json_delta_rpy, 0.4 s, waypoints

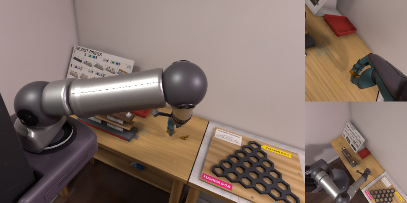R 508 -229 45, 0 0 -100, 94 35 0, 10, tips 15 33 125, 24 58 126, 6 58 126, -10 41 57, -22 40 52. Base. Camera -204 -398 700, 77 30 -56, 41 -91 8

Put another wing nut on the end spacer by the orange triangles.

{"arm": {"position": {"x": -5.4, "y": 27.7, "z": 61.1}, "rotation": {"roll": 0.2, "pitch": -0.2, "yaw": -1.3}, "grip": 0.00, "thumb": {"thumb_x": 1.0, "thumb_y": 10.7, "thumb_z": -2.8}, "index": {"index_x": -1.4, "index_y": -6.5, "index_z": -2.1}, "middle": {"middle_x": -0.2, "middle_y": -5.5, "middle_z": -2.2}, "ring": {"ring_x": -1.0, "ring_y": 1.0, "ring_z": -0.9}, "little": {"little_x": -0.1, "little_y": 1.4, "little_z": -1.3}}, "base": {"forward": -0.1, "left": -0.1, "turn_left": 0.0}}
